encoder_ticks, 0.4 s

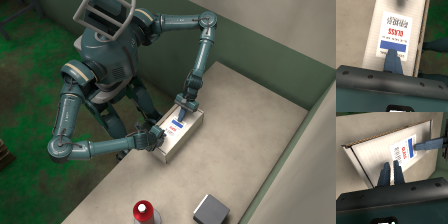R joints 92 57 -108 112 -66 43 -138, 417 -119 938, 3 64 -77, 3 77 64, 10. L joints 100 33 -120 108 -72 32 -33, 423 16 922, 2 -57 -82, -100 4 -5, 0. Torso joints 407. Base. Camera 809 -555 2077, -34 42 -84, 80 60 -2
3093,2699,815,3327,1299,2536,476,10,3190,2429,685,3276,1232,2413,1670,0,407,0,0,2048

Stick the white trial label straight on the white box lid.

3087,2829,828,3303,1375,2625,312,0,3189,2428,685,3274,1233,2415,1670,0,406,0,0,2048
